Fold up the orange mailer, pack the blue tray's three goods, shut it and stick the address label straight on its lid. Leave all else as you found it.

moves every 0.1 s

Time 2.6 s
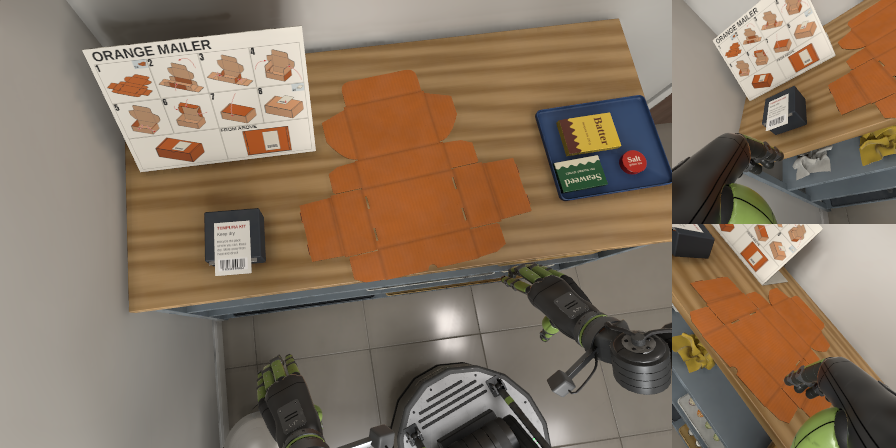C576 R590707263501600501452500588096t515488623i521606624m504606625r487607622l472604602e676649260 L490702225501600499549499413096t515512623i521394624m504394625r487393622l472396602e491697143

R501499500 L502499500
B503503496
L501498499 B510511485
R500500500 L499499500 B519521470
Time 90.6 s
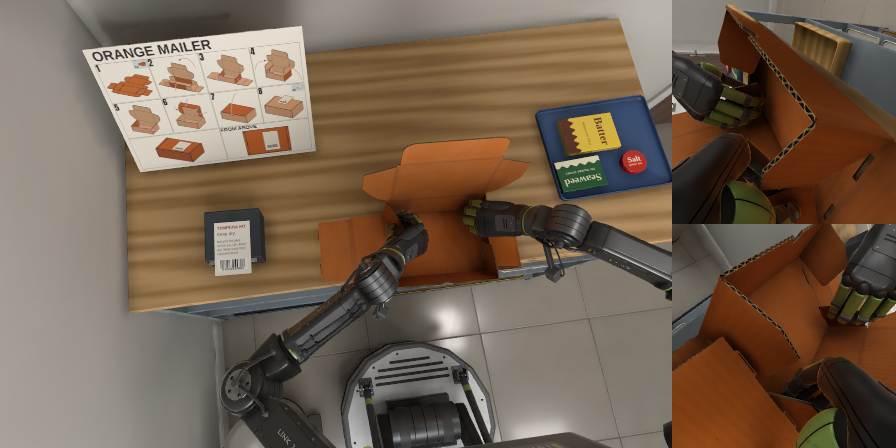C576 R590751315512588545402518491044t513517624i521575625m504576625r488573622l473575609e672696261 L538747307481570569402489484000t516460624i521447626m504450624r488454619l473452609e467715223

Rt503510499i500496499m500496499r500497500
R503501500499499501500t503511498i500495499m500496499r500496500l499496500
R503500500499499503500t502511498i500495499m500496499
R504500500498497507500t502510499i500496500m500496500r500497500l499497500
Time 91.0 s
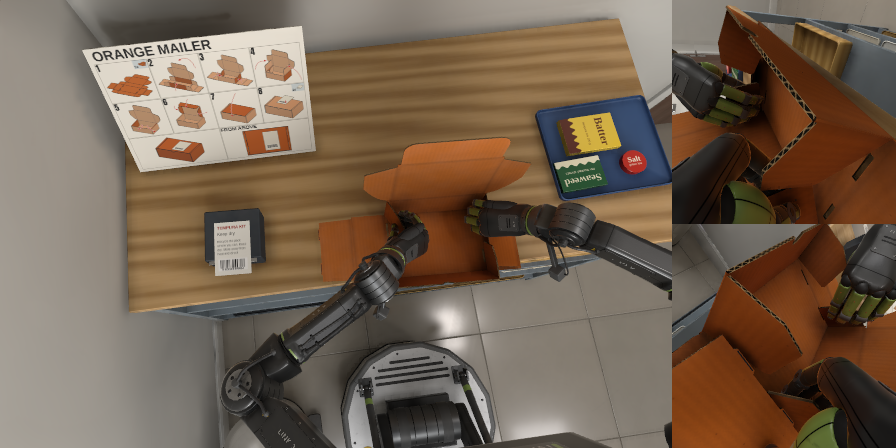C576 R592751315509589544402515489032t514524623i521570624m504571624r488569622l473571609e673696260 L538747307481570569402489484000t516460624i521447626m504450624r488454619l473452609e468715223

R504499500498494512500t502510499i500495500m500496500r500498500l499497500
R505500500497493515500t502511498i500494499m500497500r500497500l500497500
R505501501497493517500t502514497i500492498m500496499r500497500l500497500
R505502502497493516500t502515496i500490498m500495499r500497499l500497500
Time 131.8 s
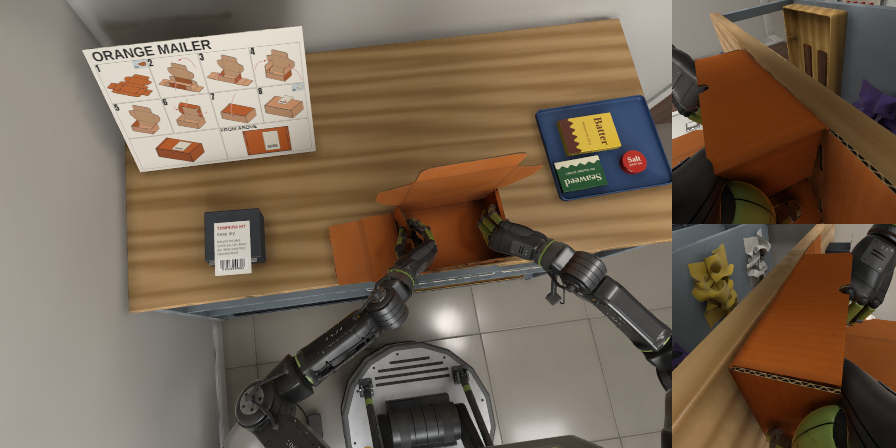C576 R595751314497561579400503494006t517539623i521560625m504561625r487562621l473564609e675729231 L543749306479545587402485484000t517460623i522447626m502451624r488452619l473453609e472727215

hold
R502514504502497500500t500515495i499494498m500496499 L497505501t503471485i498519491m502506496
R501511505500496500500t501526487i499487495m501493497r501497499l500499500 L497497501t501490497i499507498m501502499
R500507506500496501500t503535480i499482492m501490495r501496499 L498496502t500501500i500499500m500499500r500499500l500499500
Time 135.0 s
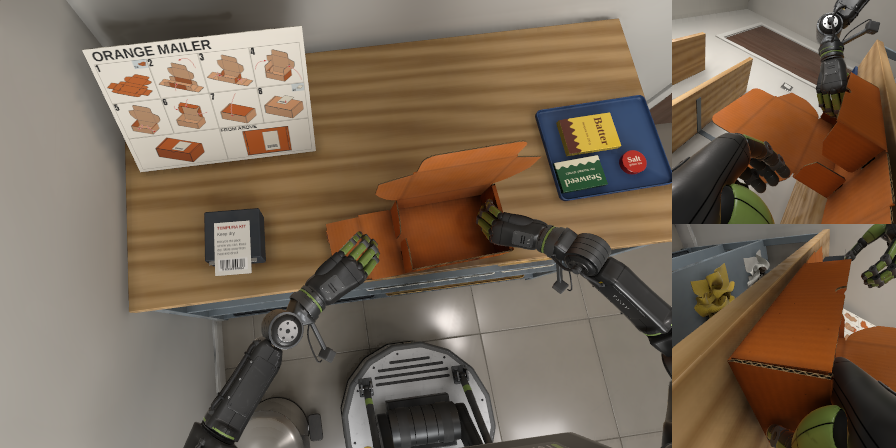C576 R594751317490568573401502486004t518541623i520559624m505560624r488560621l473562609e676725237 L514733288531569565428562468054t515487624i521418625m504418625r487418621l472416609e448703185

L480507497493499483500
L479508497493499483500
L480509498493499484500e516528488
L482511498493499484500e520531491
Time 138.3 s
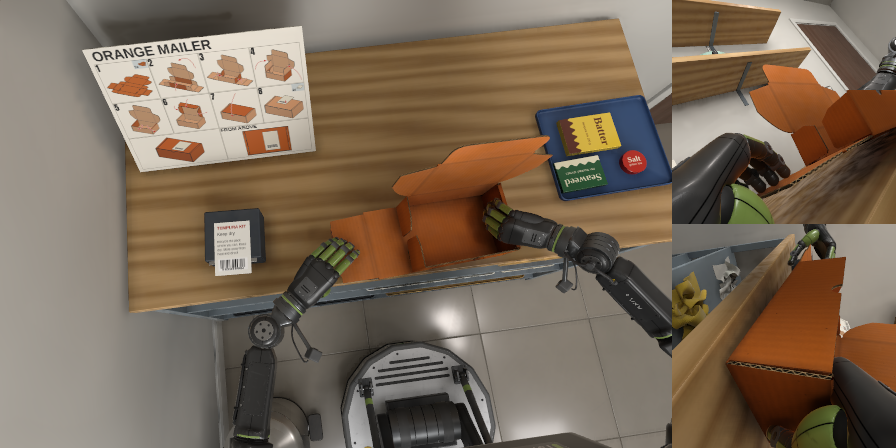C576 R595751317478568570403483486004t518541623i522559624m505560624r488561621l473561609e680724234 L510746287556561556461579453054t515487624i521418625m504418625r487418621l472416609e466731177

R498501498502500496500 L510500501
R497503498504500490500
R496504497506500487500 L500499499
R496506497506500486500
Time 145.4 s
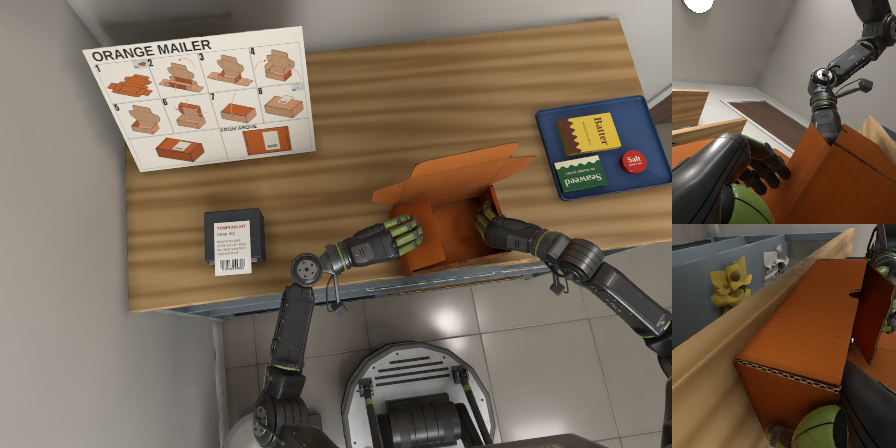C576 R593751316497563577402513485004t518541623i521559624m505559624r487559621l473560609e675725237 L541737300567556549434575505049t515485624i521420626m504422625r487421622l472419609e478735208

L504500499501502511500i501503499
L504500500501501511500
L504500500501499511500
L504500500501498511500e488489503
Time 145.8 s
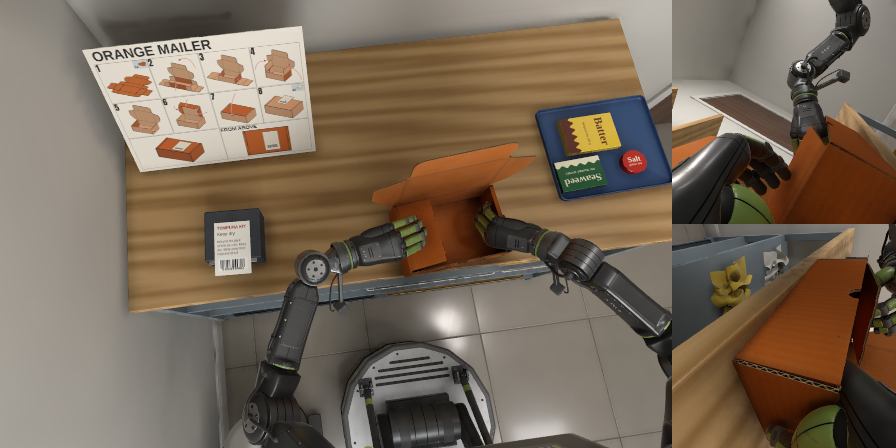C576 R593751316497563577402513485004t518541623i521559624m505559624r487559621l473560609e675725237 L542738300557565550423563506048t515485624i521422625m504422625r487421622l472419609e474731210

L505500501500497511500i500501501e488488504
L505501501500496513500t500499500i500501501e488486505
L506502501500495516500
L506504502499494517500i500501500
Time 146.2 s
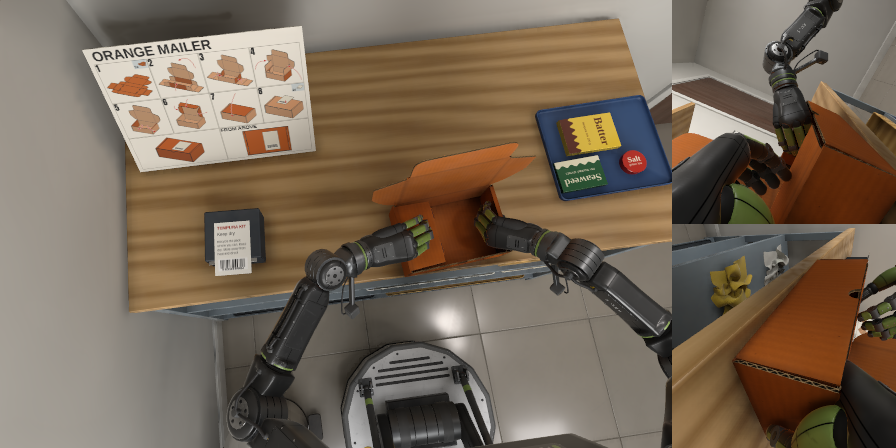C576 R593751316497563577402513485004t518541623i521559624m505559624r487559621l473560609e675725237 L543739300538576552411545500048t515485624i521423626m504422625r487421622l472419609e469725213

L505505503499493517500
L505506503499492517500
L504506504498492516500i499500500
L502507505497492515500i499500500
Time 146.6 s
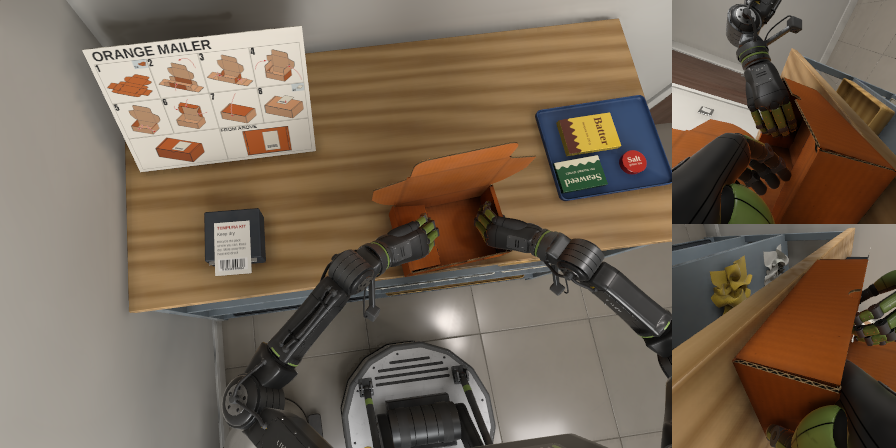C576 R594751316497563577402513485004t518541623i521559624m505559624r487559621l473560609e675725237 L544742302512584553403521488048t515485624i521422625m504422625r487421622l472419609e468719219

L501507505497492513500t500498500i501500500
L500504503499495508500t500499500i501501500
hold
hold
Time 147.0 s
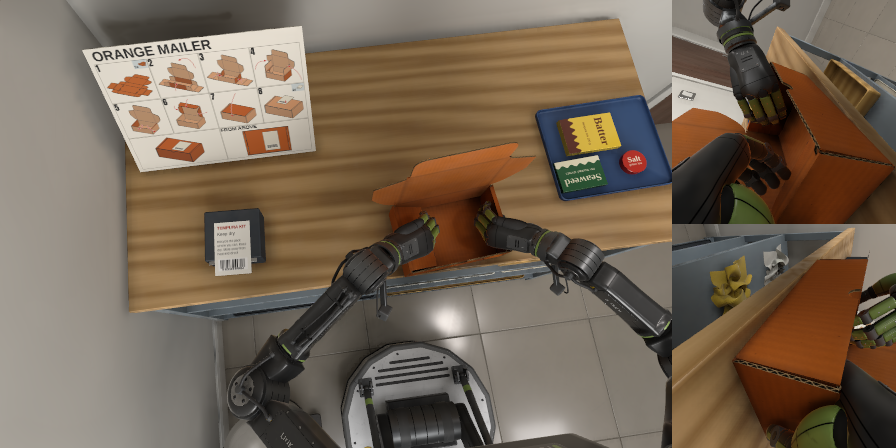C576 R594751316497563577402513485004t518541623i521559624m505559624r487559621l473560609e674725238 L543744303500586551402512482048t515484624i521421625m504422625r487421622l472419609e470719222

L499503501496498502500t500499500r500504500l500505500
L498505501493497505500t500494499i500503500m500501500r500505500
L498505501492496506500t500492499i500504500m500502500
L498505501491496506500i500505499r500503500l500502500
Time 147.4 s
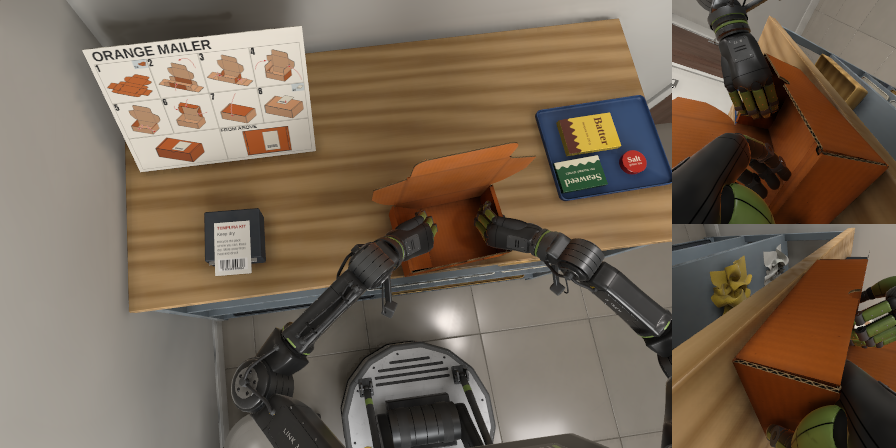C576 R594751316497563577402513485004t518541623i521559624m505559624r487559621l473560609e674725237 L542745303493590542403503476041t515479624i521422625m504423625r487426622l472424609e471718226

L498506500491497506500t500495500m500502500r500503500l500502500
L498506499491497507500i500505500m500502500l500503500
L499507498490497507500t500497500m500503500r500502500
L499507497490497507500t500497500i500504500m500503500r500503500l500503500
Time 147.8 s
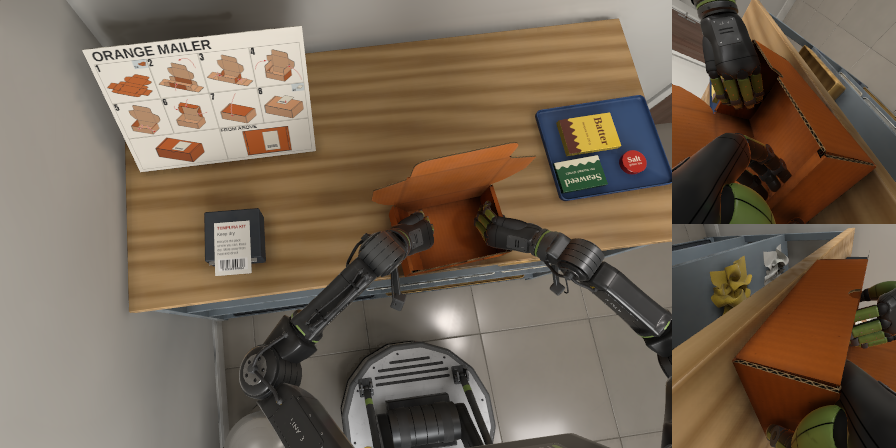C576 R593751316497563577402513485004t518541623i521559624m505559624r487559621l473560609e674725237 L541749302482594528404490472033t515474624i521426625m504426625r487429622l472427609e475716231

L500506498491497506500t500505500i500501500m500501500r500497500l500497500
L501504500491497506500
L502504500491498506500
L502504501492499506500t500501500i500499500r500503500l500503500
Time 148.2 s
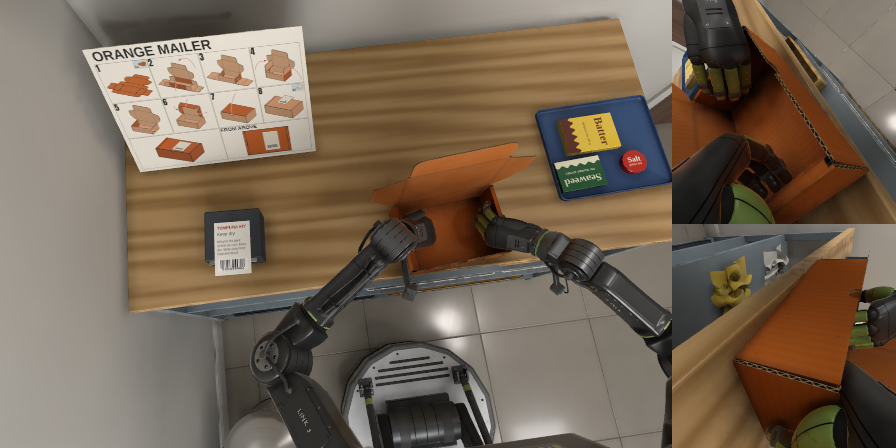C576 R593751316497563577402513485004t518541623i521559624m505559624r487559621l473560609e674725237 L541751301473595514407478471038t515479624i521426625m504426625r487426622l472424609e480714237

L501503501493499505500t500492500i500503500m500501500r500505500l500505500
L501501500495499504500
L500500500i500504500
L499500500499500501500t500496499i500505499m500503500r500503500l501502500
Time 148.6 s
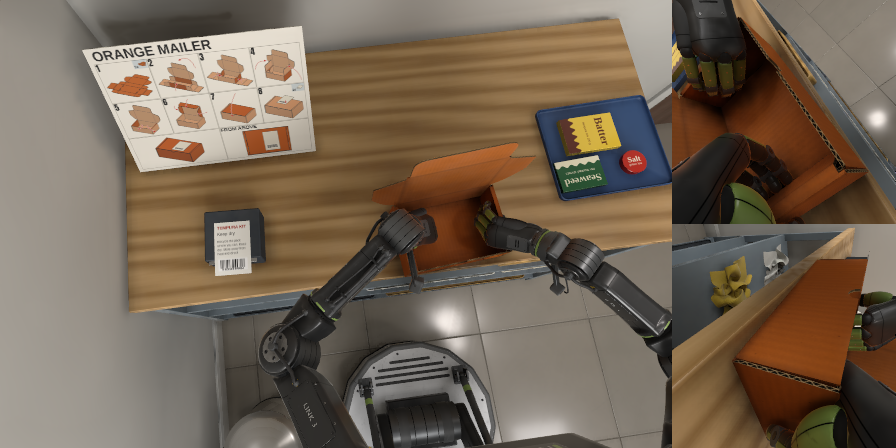C576 R593751316497563577402513485004t518541623i521559624m505559624r487559621l473560609e674725237 L542751301468595508408472472032t515474624i521427625m504427625r487431622l472429609e483712241

Lt501494498i500505499l501503500
Lt501493498i500506499m500504499r501502500
Lt500492498i500506499
Lt500491498i500506499r500502499
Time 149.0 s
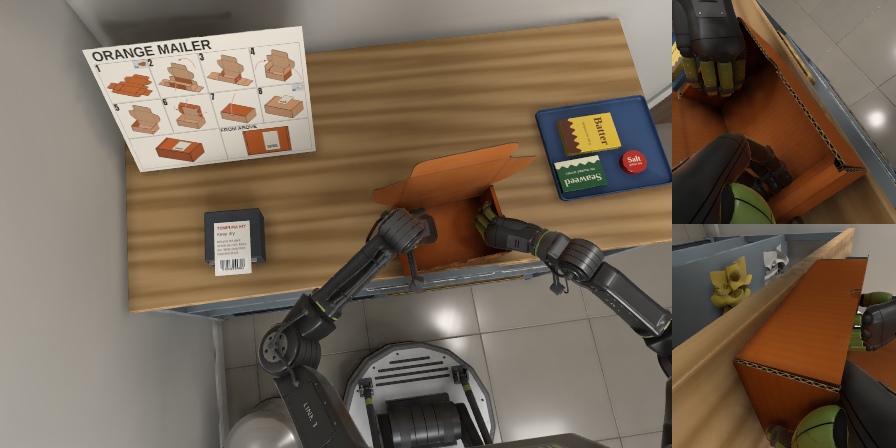C576 R593751316497563577402513485004t518541623i521559624m505559624r487559621l473560609e674725237 L542751301468595508408472472030t515473623i521428625m504428625r488432622l473432609e484712241

Lt500490498i500507499m500504499
L498500499t501489498
L498500499500500499500t501488497i500508499m500505499
L497500499501501493500t501487496i500509498m500506499l500501500
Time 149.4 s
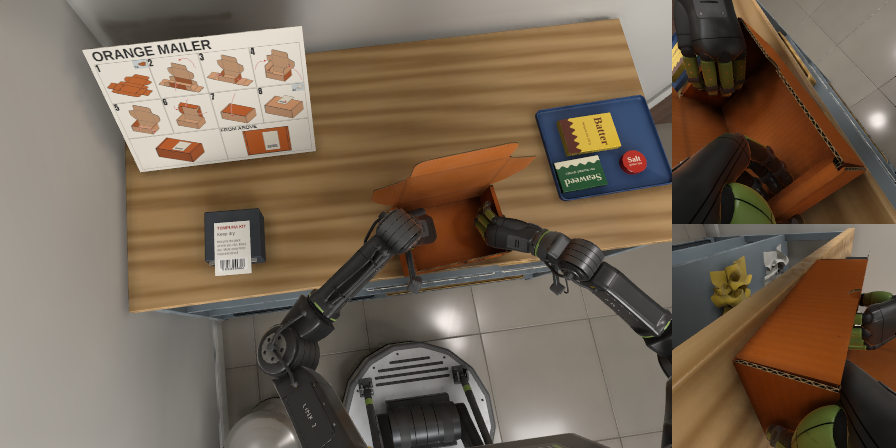C576 R594752316497563577402513485004t518541623i521559624m505559624r487559621l473560609e674725237 L541751301471595508408474472027t515471623i521429625m504429625r487432621l473432609e483712240

L496499498503502486500
L494499498504503483500t501486496i499511498m500506499
L494499498504503483500t501486496m500506498r501503500
L494500499504503483500t501486496i499512497m500507498l500501500
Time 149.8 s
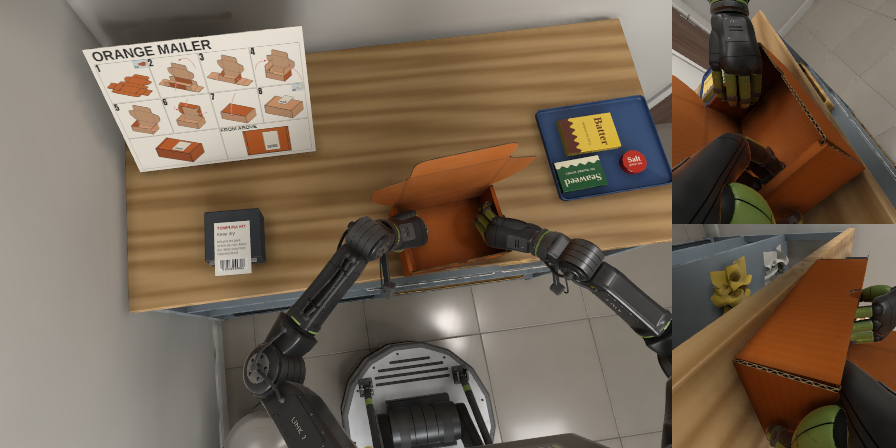C576 R593751316497563577402513485004t518541623i521559624m505559624r487559621l473560609e675725237 L540751301495599515403499476022t515467622i521430625m504430625r488432622l473433609e477716232

L494500499504503482500t501486496i500513497r500504499
L494500499504502482500t501485496i500514497m501507498r500505498
L494500499504502484500i500514496m501508497r500506498l500501500
L496500500503501490500t502484495i499516495m500509497l500502500
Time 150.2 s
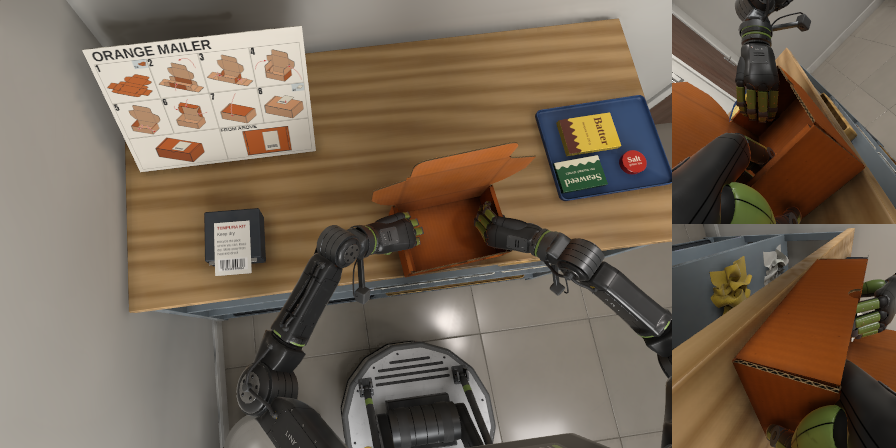C576 R593752316497563577402513485004t518541623i521559624m505559624r487559621l473560609e675725237 L539751300520596520405524480017t515464622i521432625m504432625r487433621l473433609e473721224

L498500500
Lt502484494i499515495m500508497r501506499
Lt502483494i500514496m501508498l500503499
L500499500500500499500t502482493r500505499
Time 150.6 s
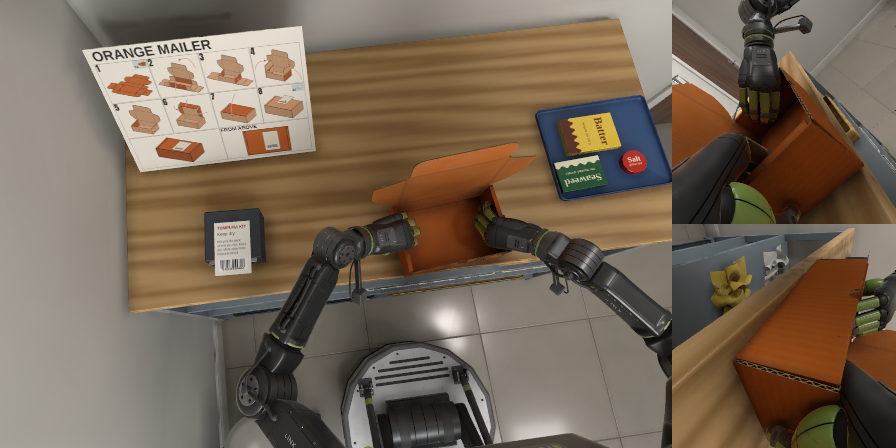C576 R593751316497563577402513485004t518541623i521559624m505559624r487559621l473560609e675725237 L539751300521596521405525480010t516462622i521437624m504437624r488436621l472435609e473722223

Lt502481493i500513496m500507498r500505498
Lt502480492i499513496m500507498r500505499l501502500
Lt502479491i499513496m500507498l501502500
Lt502478490i499512496m500506498r500504499l501503500
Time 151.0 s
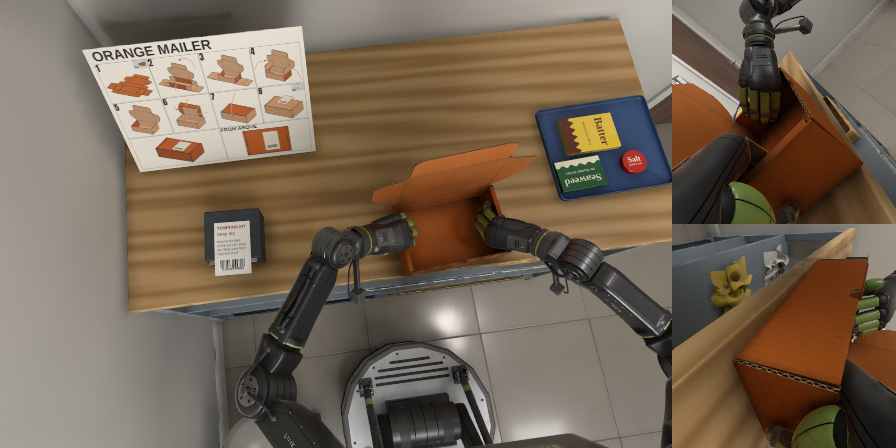C576 R593751316497563577402513485004t518541623i521559624m505559624r487559621l473560609e675725237 L538751300521595521405525480004t515460622i521441624m504440624r488439621l473436609e473722222

Lt503477489i499513495r500505499
L502499501500500501500t502482492i499510496m500505498r500504499l500502500
L504499501498499507500t501494498i500503499m500502500r500501500l500501500
L506500502497497513500t500501500i501499500m500499500r500498500l500498500
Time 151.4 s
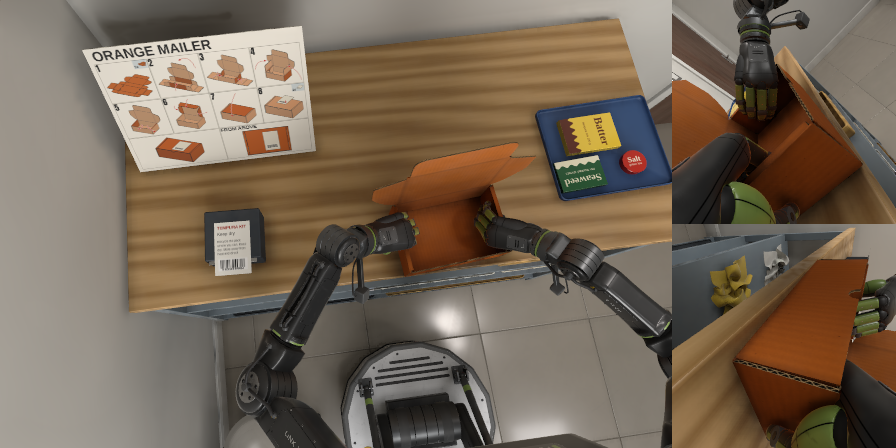C576 R593751316497563577402513485004t518541623i521559624m505559624r487559621l473560609e675725237 L539751300514597519404518479006t515461622i520441624m504440624r487439621l473437609e473721224

L506500502497497513500t500503500i501496500m500496500r500496500l500496500
L505500501498498511500t500502500i500496500r500496500l500496500
L505500501498498511500i500498500
L504500501498498511500l500499500
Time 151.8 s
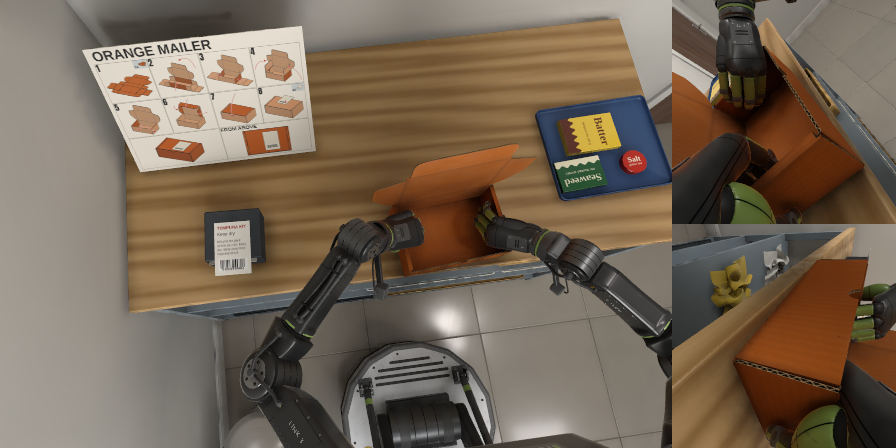C576 R594751316497563577402513486004t518541623i521559624m505559624r487559621l473560609e675725237 L540751301496599515403500475014t515466623i521437624m504436624r487435621l473432609e475717230

L504501500497498513500
L505501500496498515500t500505501i500500501m500501501r500502501l500503500
L504500501497498513500t501497500m500500501r500504501l500505500
L503500501498498510500t502484495i500505498m500502499
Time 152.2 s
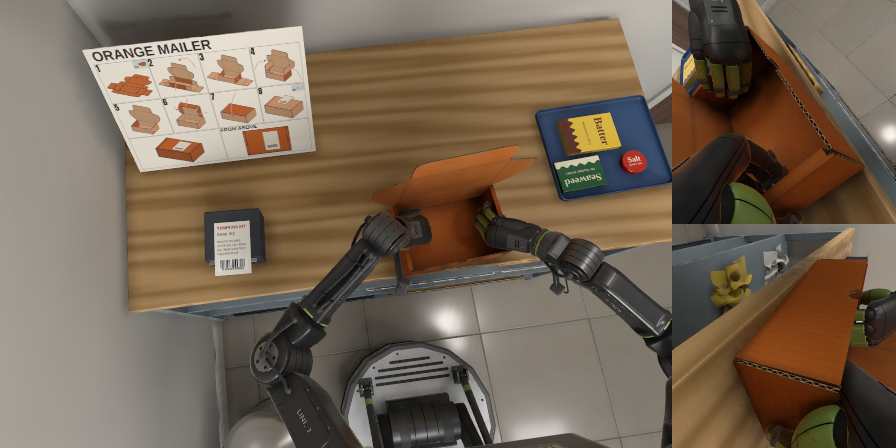C576 R594752316497563577402513486004t518541623i521559624m505559624r487559621l473560609e675725237 L540752301476597510406480473015t515467623i521438625m504437625r487438622l473436609e480714237

L501500500499499506500t503473490i499511496m500505498l500502500
Lt502477491
Lt502483494i500505499r500501500l500501500
Lt504474488i500511496m500504498
Lt506465480i500517493m501507497l500501500
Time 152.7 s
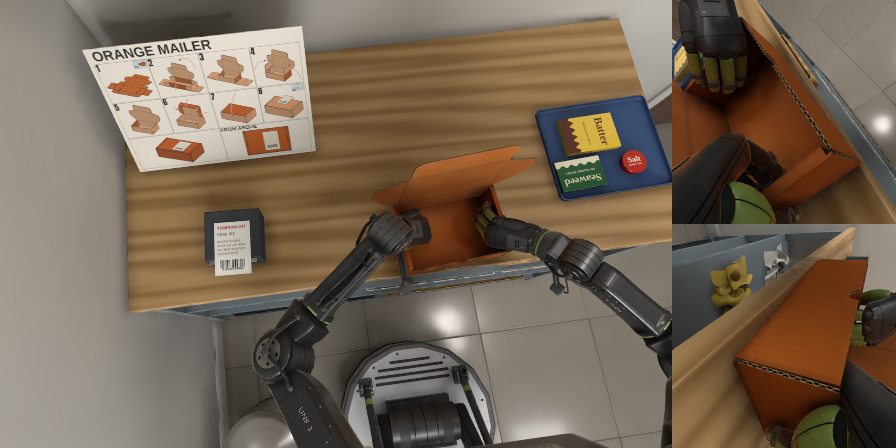C576 R594752316497563577402513486004t518541623i521559624m505559624r487559621l473560609e675725237 L539752301472596509407476472005t515462623i521442623m504441623r487440622l473438609e481713238

L503499499t506464478
L502499499t506462478i498518492m501508497r500503500l500502500
Lt505463478i497519491m500509497
Lr501508497l500502500
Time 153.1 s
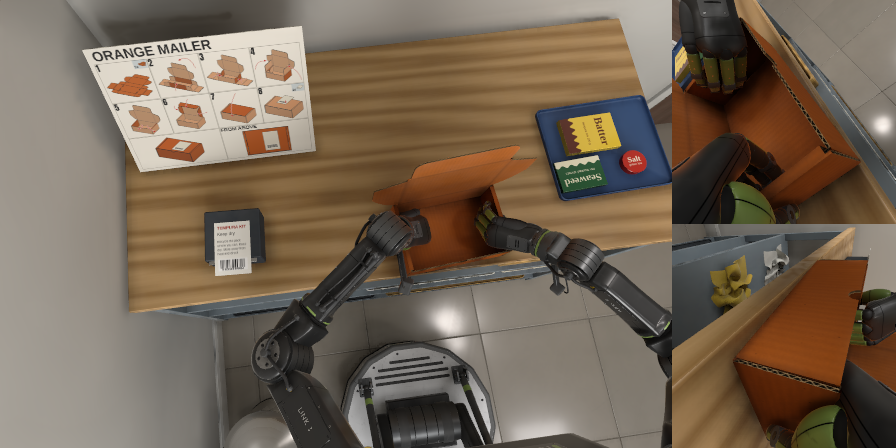C576 R594751316497563577402513486004t518541623i521559624m505559624r487559621l473560609e675725237 L539752301473596509407476472004t515461622i520442623m504441624r487440623l473440609e481713238

L501499499501501496500r501509497
L499499499502502489500r501508497
L498498499503503484500
L497498499504503482500r501505498
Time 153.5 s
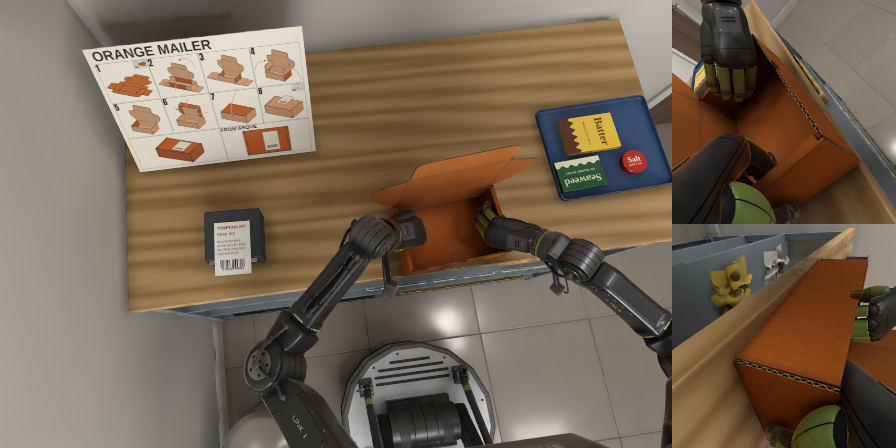C576 R594752316497563577402513486004t518541623i521559624m505559624r487559621l473560609e675725237 L539752301490599513403494475003t515460622i520442624m504441624r487441622l473441609e477715234

L497498499505503482500
L498497499506502484500i500521491r501506497l500502499
L500497500506500491500
L502497501505499503500t506466480i501522490m500510495r501509496l501504499
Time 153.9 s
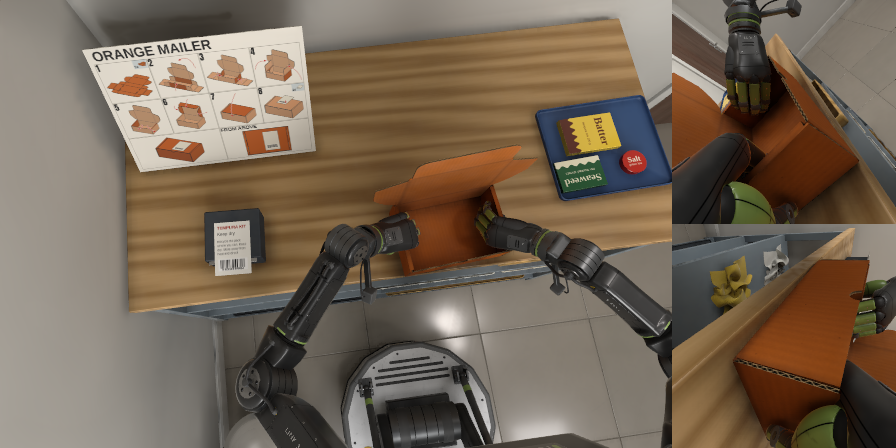C576 R594751316497563577402513485004t518541623i521559624m505559624r487559621l473560609e675725237 L538752300507598520403511478003t514459622i517441624m504441625r487440622l471438609e473719226

L502497502504498508500
hold
hold
hold
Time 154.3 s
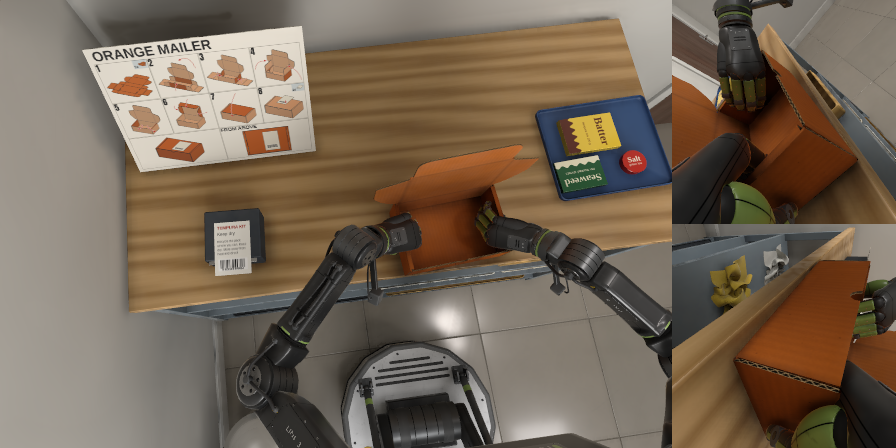C576 R594752316497563577402513486004t518541623i521559624m505559624r487559620l473560609e675725237 L539751301501597522403506478003t514459622i517442624m503441624r487440622l472439609e473718227

L501499502507498504500t506472485i503517492m501509495r501507497
L501498504513497508500t505479491i503513495m501507497r501506498l501503499
L501498505515496509500t504483493i503510496m501505497
L501499505515496508500t502485495i501508497m501504498r501505498l500502500
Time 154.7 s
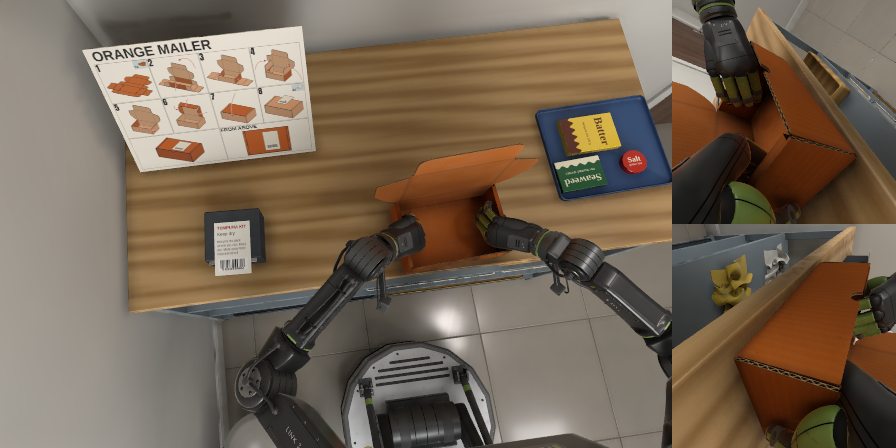C576 R594751316498563577402513486004t518540623i521559624m505559624r487558620l473560609e675725237 L539751302489592537403499475004t516461623i521442624m504441624r487440622l472440609e473719226

L500499506515497508500t501487495l500501500
L499499506515497508500t501488496i500506498m500503499r501504498
L499499505517498507500t500489496i500505498m500502499
L498499504518499505500i500504499r500503499
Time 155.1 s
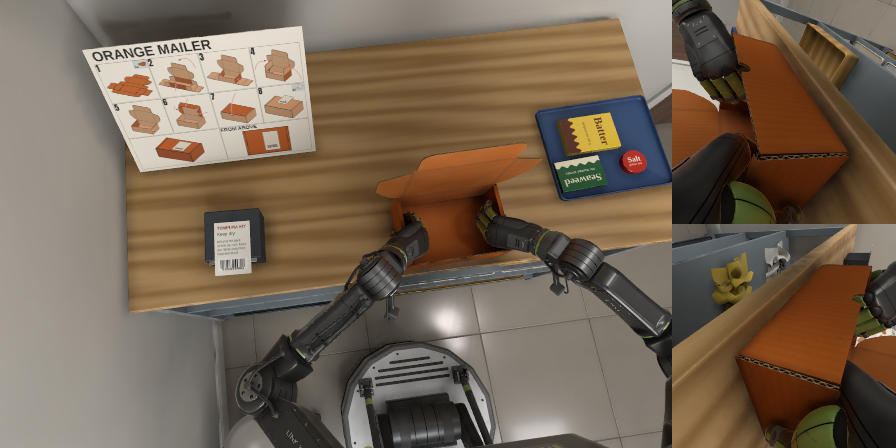C576 R594751317499563577402514487003t519540623i521559624m505558624r488557620l473560609e674726238 L539750305479580557404494472005t516462623i522443624m504441624r488440622l472440609e473722223

L497500504518499504500t500489497i499503499l501501500
L497502505517499503500t499490497
L497505504514499503500t499491497
L497506503512499503500m500502499
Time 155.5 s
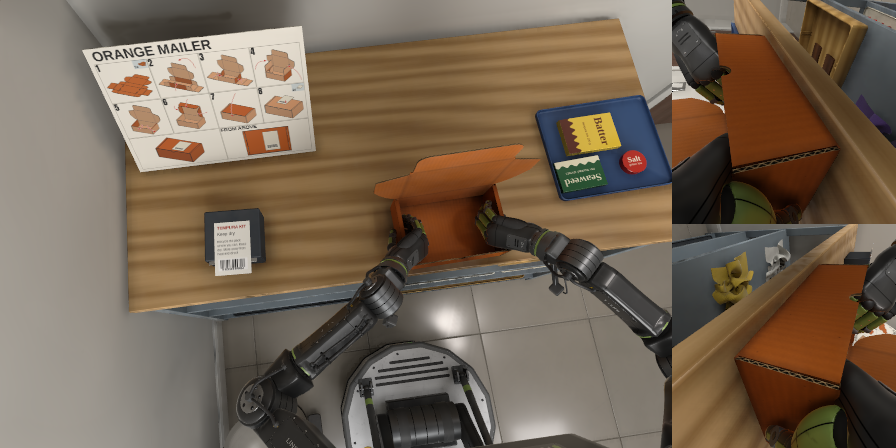C576 R594751317500563577402515488003t519540623i521558624m505558624r488557620l473560609e674726238 L539751306476565572404496471006t517462623i521442624m504441624r487440622l473441609e473726216

L498507502509499502500t499490496i500505498m500503499
L498510501507499502500
R499511497502497501500 L498512501506500502500t500488496i500504499m500502500
L498513501
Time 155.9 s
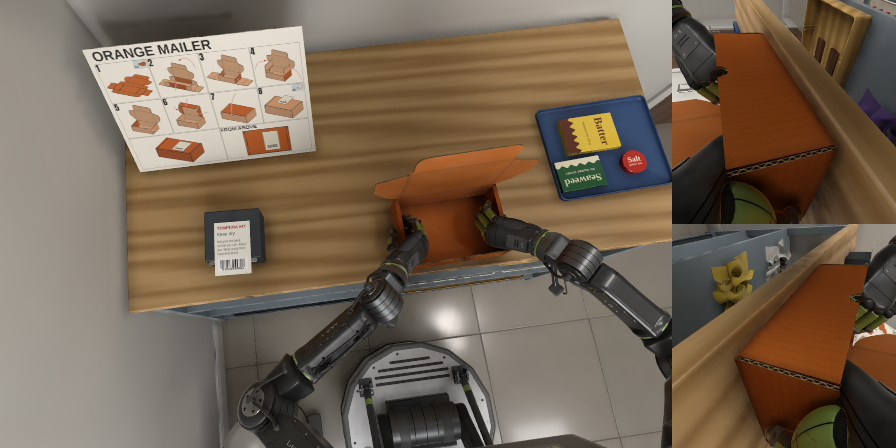C576 R594751317500563578402515488004t519540623i521558624m505558624r488557620l473560609e674726238 L539751306475562574404497471006t517463623i521443624m504441624r487441622l473441609e473728215

hold
Lr500503499
hold
hold
L497514501i499503499
hold
L497515501
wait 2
R500502503498499507500t501519492i499491497m500496498 L497504508501504500500t500494498i500502499r500502499
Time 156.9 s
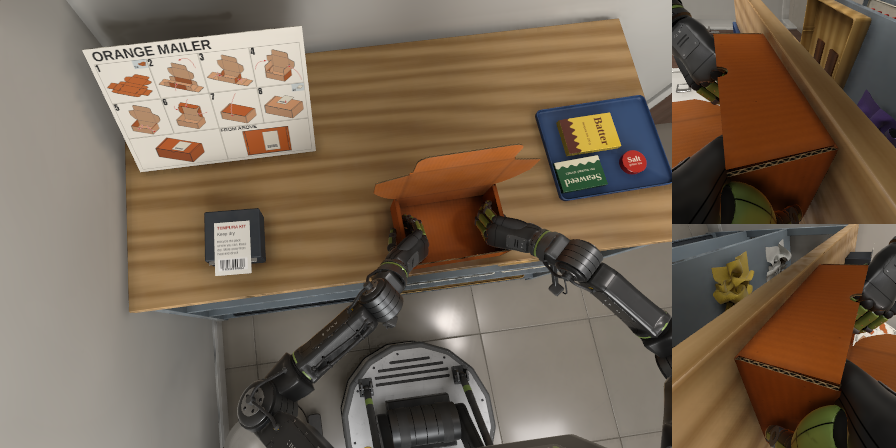C576 R594751317500563578402515488004t519540623i521558624m505558624r488557620l473560609e674726238 L539751306475563574404497471006t517463624i521443624m504441625r487441622l473441609e473727215

R500495508495501512500t500501500i500499500m500499500r500499500 L497495514496508498500t501500500i501500500m500501500r501500500
R500494508498500510500t500498500i500502500m500502500r500502500l500502500 L497492513498506498500t501502500i500498500m500497500r500497500l500498500
R500493501500499505500t500497500i500504500m500504500r500504500l500505500 L498492503t500504500i500496500m500495500r500495500l500495500
R502480487t499488500i500512500m500511500r500510500l500510500 L501483489t499512500i499488501m500489500r500487500l499486500
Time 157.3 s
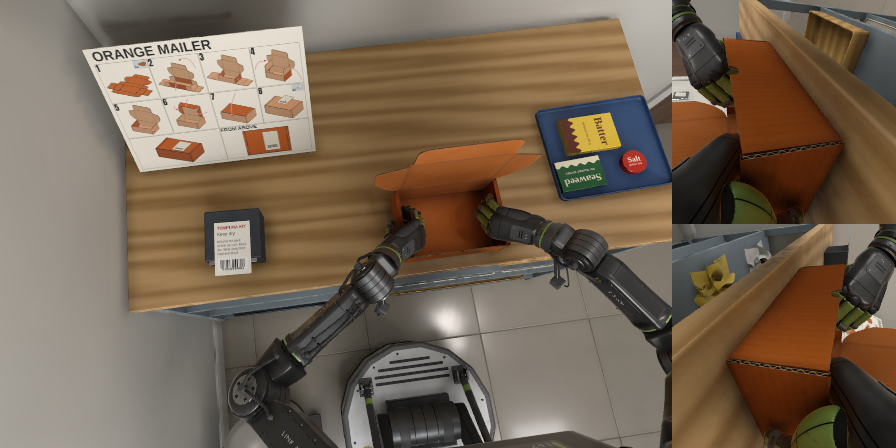C576 R594750319494568573401503489009t518536624i521561624m505561624r487560620l473563609e674725238 L538750310483568571402497479011t517465624i521440624m504439625r487439622l473439609e470721220

R503464477500500501500t498484500i500512501m500511501r500513501l500511500e514489498 L502469480i500488501r500489500
R508459476494501501500t498488501i500506501m500507501r500508501e515482503 L500465477t499508501i500493501m500494501l500492500
R514459480488502502500t498494500i500503500m500504500r500505501l499505500e514479507 L497467478500499499500t499494500i500503500m500504500r500506500l500505500
R522463485485503502500t498486500i500513500m500514500r500514500l499514500e516476506 L490471477497495497500t499494500i500504500m500504500r500506500l500505500
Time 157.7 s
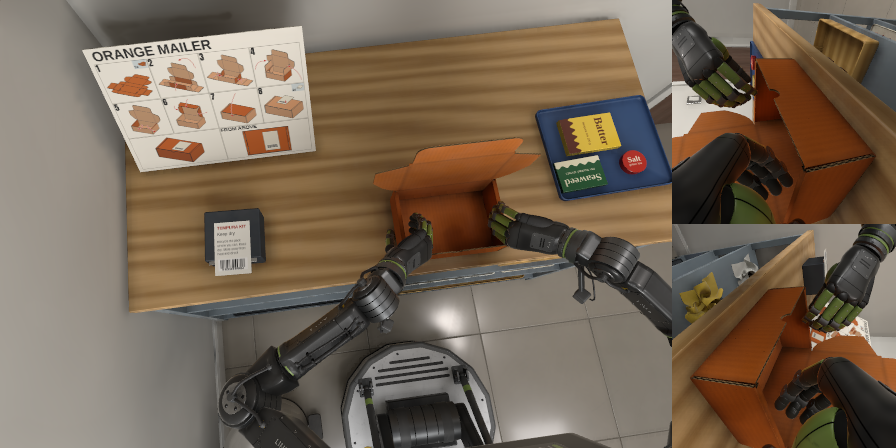C576 R598734310493573568400500490035t516522624i521571625m505571625r487572621l473574609e681718239 L538735301483567572402498478029t516475624i521431625m504431625r487430622l473428610e465717218

R530467489485503502500t499475500i500525500m500522501r500522501l499524497 L483475476493491495500t499494500i500504500m500505500r500506500l500505500
R536468491485503502500t500473500i500526500m499529500r500525501l499525494 L478479475491489493500t500496500i500504500m500504500r500506500l500506500
R538471492484503502500t500480499r500519500l500515494 L474483475491487492500i500504500m500505500r500506500
R539472493484503502500i500507500r500511499 L471486475490486492500t500496500i500504500m500505500r500506499l500506500
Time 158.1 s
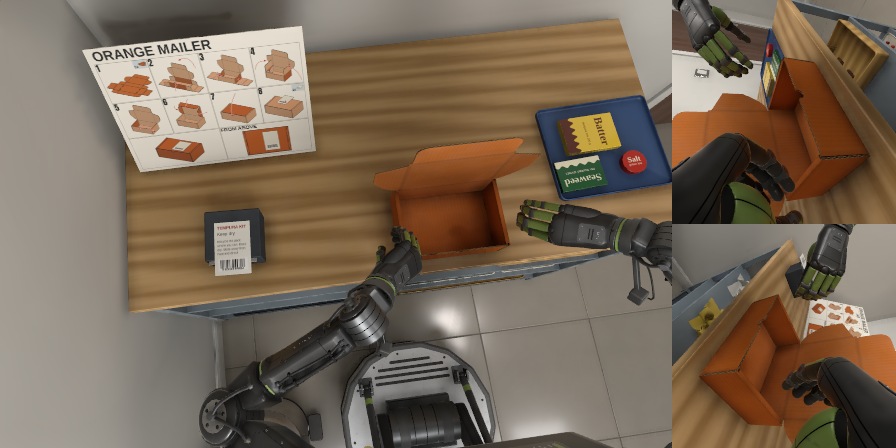C576 R612721306494587550400495496093t515493624i521600625m504602626r487600623l471602604e689707238 L529727290479577561407505462016t515468624i521436625m504437625r487439622l472437610e458712212

R537474494485503502500i500504499 L470487476490486492500t500496500i500504500m500505500r500506499l500506500e480479479
R523484496491502501500 L471487477490486492500t500496500i500504500m500505500r500506500l500506500
R507494499 L471486477490487492500t500496500i500505500m500505500l500506500
L470486476490487491500t500496500i500505500m500505500r500505500l500505500
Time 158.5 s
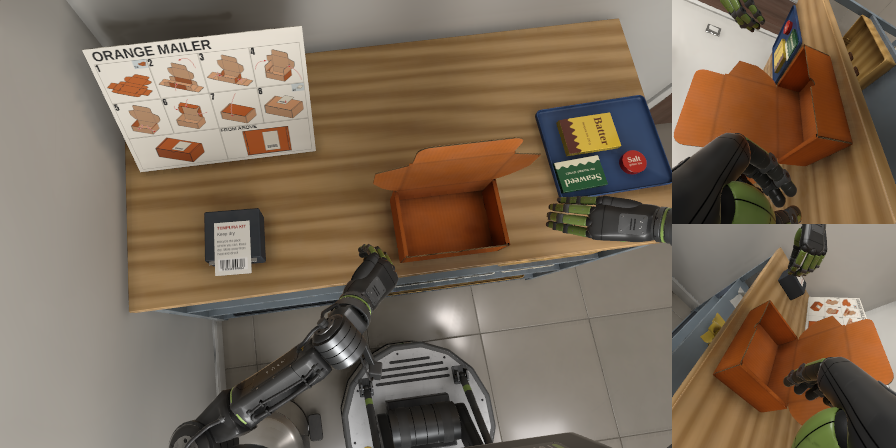C576 R623714304494593537400493500096t515490624i521604625m504604625r487604622l473600605e693701237 L517721279479587544418509443005t515463624i521441625m504444625r487445622l472444610e449702201

L470487476490486491500t500496500i500505500m500505500
L470487476490486492500t500496500i500505500m500504500
L470487476489487492500t500496500i500505500
L471487476489487492500t500494498i500503499m500502499
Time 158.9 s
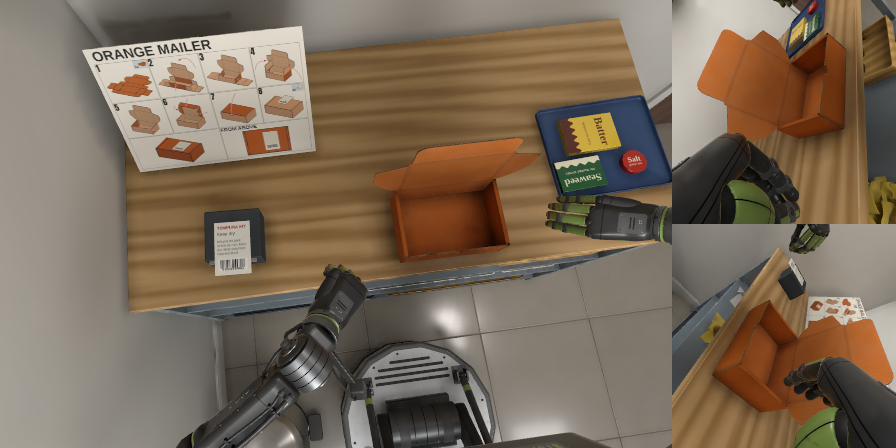C576 R622714304494593537400493500096t515490624i522604624m504604625r487604622l473600605e692701237 L504716268484595526433509426000t515459625i521447626m504449625r487449622l472447610e443686185

L471487477490487492500t501486495i500507497m500504498
L471487477490487492500t501486495i500507497
L470486476490487492500t500496499i500503499m500501500e514438460
L470486476490486492500e517453462
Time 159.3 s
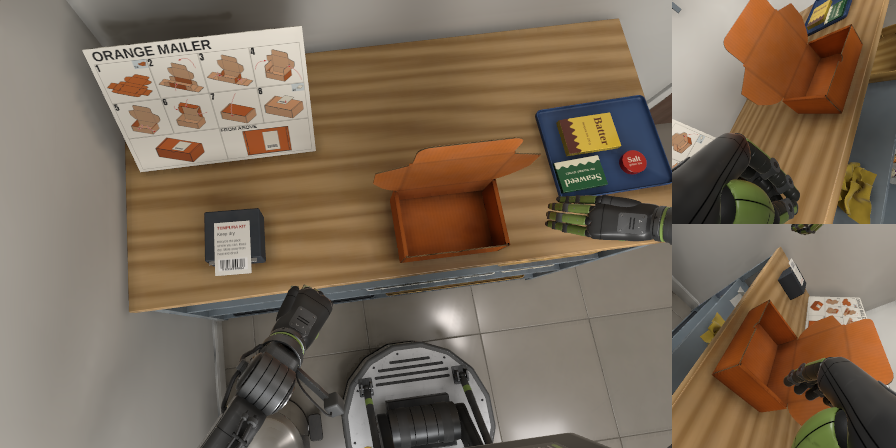C576 R622714304494593537400493500096t515490624i522604624m504604625r487604622l473600605e692701238 L491710257493599509451504413000t515456624i521447626m504450625r487449621l472447610e445657166

L472487478491487492500
L483492486495492495500
L494497495t501497498i500502499
L500500499499500500500
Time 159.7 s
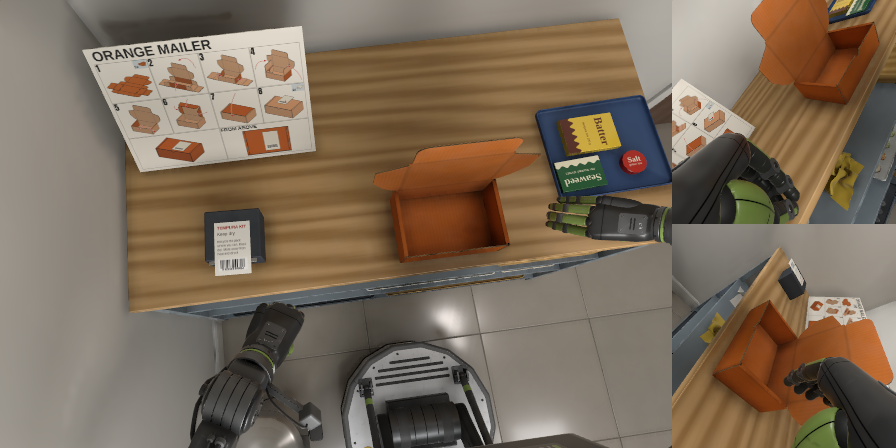C576 R622714304494593537400493500096t515490624i522604624m504604625r487604622l473600605e692701238 L484707250500600501462501407000t515457624i521447626m504450625r487449621l472447610e450649157

Lt500497499
Lt500496499i499503499
hold
L500499498
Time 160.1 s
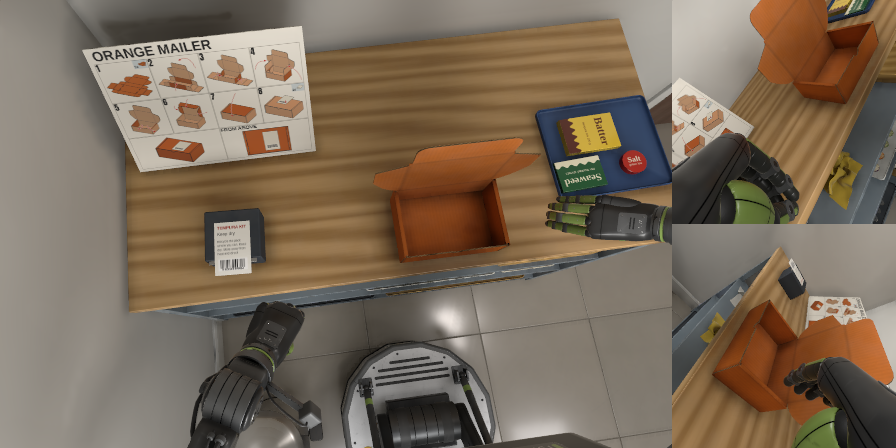C576 R622714304494593537400494500096t515490624i522604624m504604625r487604622l473600605e692701238 L484707250500600500462500407000t515457624i521447625m504450625r487449621l472447610e450649157

L500500498
hold
hold
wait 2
R500498498500499501500
